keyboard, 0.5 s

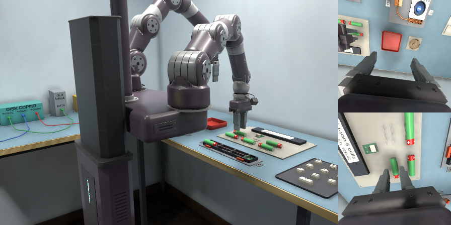R 305 391 1269, 1 100 0, -82 1 -58, 29. L 186 195 1454, 0 100 0, -56 0 83, 94. Base. Camera 431, -1 24 97, 100 3 0

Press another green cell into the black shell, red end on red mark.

R> a1 f21 e1
